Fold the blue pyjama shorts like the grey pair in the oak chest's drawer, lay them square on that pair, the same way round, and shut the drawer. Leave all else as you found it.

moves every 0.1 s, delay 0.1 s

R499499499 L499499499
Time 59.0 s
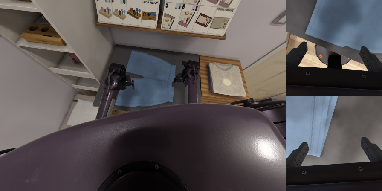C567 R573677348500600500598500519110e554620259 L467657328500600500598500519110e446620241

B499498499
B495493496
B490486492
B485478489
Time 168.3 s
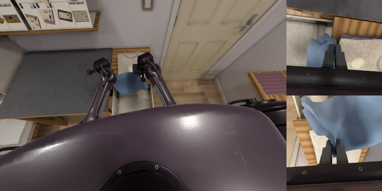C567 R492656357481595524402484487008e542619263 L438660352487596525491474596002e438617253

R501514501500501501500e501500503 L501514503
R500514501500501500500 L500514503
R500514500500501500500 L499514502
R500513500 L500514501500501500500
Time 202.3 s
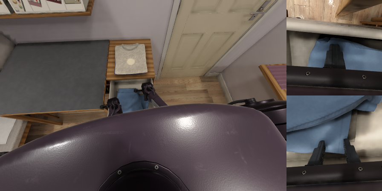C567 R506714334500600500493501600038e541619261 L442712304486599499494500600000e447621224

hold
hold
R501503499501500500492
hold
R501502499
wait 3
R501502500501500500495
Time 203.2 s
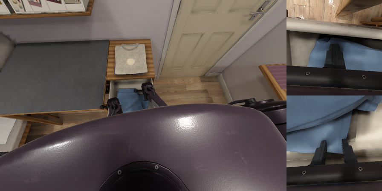C567 R506714334500600499493501600030e541619261 L442712304486599499494500600000e447621224

hold
R501502500501500500493
hold
hold
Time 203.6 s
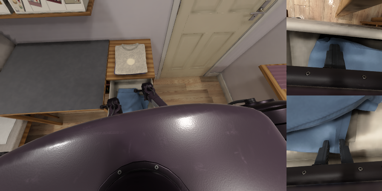C567 R506715334500600499493501600020e541619261 L442712304486599499494500600000e447621224

hold
R501502500501500500495
hold
R501502500501500500494
hold
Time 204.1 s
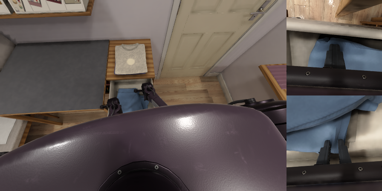C567 R506715334500600500493500600010e541619261 L442712304486599499494500600000e447621224

R501502500500500500497
hold
hold
hold
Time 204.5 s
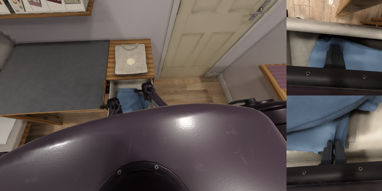C567 R506715334500600499493501600004e541619261 L442712304486599499494500600000e447621224

hold
hold
R501503500
hold
R501502499
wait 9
R501503499
hold
hold
R501502499
hold
R501503499501501500495
hold
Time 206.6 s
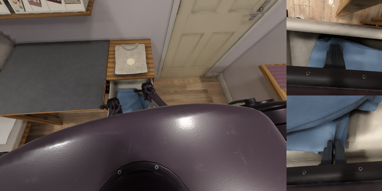C567 R506715334500600500493500600004e541619261 L442712304486599499494500600000e447621224

R501502499500500500500
hold
hold
hold
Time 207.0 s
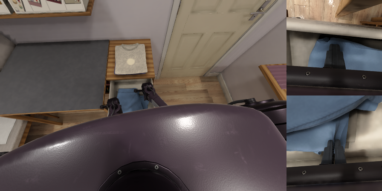C567 R506715334500600500494500600002e541619261 L442712304486599499494500600000e447621224

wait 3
R500499500
R499497500
R499497501
R498497501
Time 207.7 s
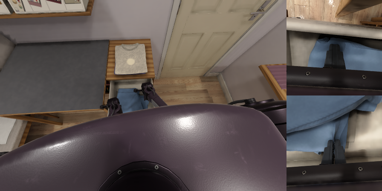C567 R506714334500600500494500600002e541619261 L442712304486599499494500600000e447621224

R496497501
R495497502
R494498502
R493499502
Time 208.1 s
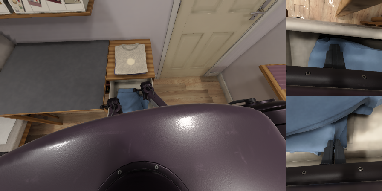C567 R503713335500600500494500600002e540619262 L442712304486599499494500600000e447621224

R493499502
R493499501
R492499501
R493499502
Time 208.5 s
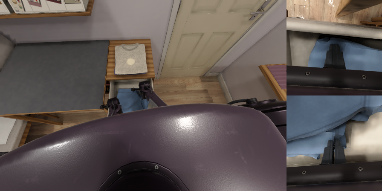C567 R500713336500600500494500600002e538618264 L442712304486599499494500600000e447621224

hold
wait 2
R500500499500500500532
hold
hold
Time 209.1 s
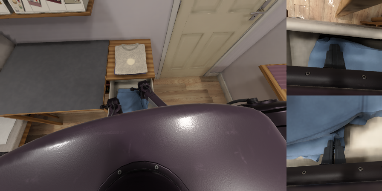C567 R499713336500600500494500600002e537618265 L441712304486599499494500600000e447621224

hold
hold
hold
R501498499
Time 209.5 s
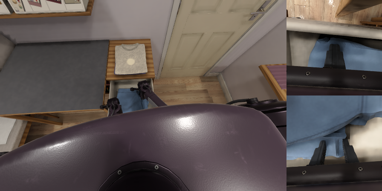C567 R499713336500600500494500600034e537618265 L442712304486599499494500600000e447621224

R500494499
R500491499
R501490499
R501490499
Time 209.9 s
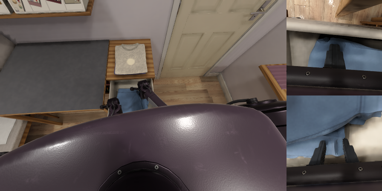C567 R499710336500600500494500600034e538619263 L442712304486599499494500600000e447621224

R501489498
R504489495
R511490490
R515491485
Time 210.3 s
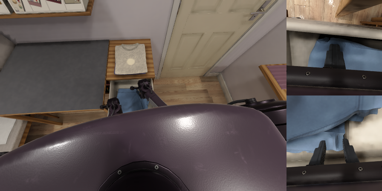C567 R501706335500600500494500600034e541620259 L442712304486599499494500600000e447621224

R514495482501500501500
R511499482
R509502483500500501500
R506505484499500502500
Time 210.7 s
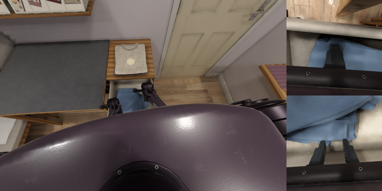C567 R506704328499600501494499600034e546621250 L441712304486599499494500600000e447621224

R505507485500500502500
R504506488500500501500
R503503493
hold
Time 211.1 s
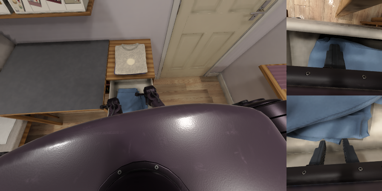C567 R508707322497600500494500600034e547621246 L441712304486599499494500600000e447621224

hold
R502501503500500500497
R504502505500500499500
R505504506500500498500
